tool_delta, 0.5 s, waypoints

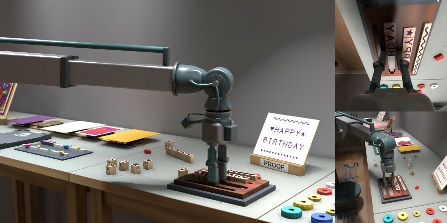R 121 338 1177, 0 100 0, 61 0 79, 26. Base. Camera 381, 0 15 99, 100 0 0

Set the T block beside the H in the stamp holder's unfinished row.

R521506472500500511507
